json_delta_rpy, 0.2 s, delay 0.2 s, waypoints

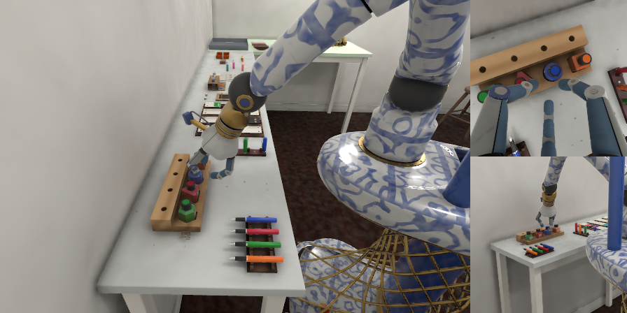R 481 258 80, 45 -4 -89, -38 -91 -15, 38, tips 0 -27 146, 23 13 146, -23 14 146. Base. Camera 193 695 471, 35 -75 -56, -90 -43 2

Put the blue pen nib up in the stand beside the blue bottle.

{"arm": {"position": {"x": -37.2, "y": 13.4, "z": 2.7}, "rotation": {"roll": -4.8, "pitch": 13.2, "yaw": -12.0}, "grip": 0.28, "thumb": {"thumb_x": 0.0, "thumb_y": -0.2, "thumb_z": 0.1}, "index": {"index_x": 0.8, "index_y": 1.3, "index_z": 0.4}, "middle": {"middle_x": -1.4, "middle_y": 0.3, "middle_z": 0.1}}, "base": {"forward": 0.5, "left": 0.3, "turn_left": 0.0}}
